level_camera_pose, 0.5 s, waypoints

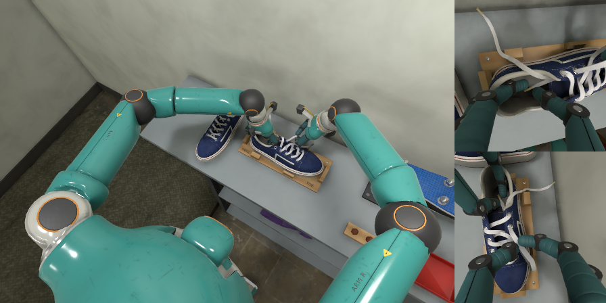R 159 797 427, -28 92 28, 58 -7 81, 15, tips 0 -17 146, 12 -8 133, -12 37 146. L 47 834 431, 20 98 2, 72 -13 -68, 36, tips 0 12 144, 12 -10 146, -12 -72 147. Base. Camera 1693, -9 90 42, 99 10 0
R540699357472592528558493581015t500500500i500500500m500500500 L512709358520598502572487432036t500500500i500500500m500500500 B500500500

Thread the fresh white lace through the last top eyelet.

R540699357472592528558493581016t500496499m500501500 L512709358520598502572487432028t500494500i500504499
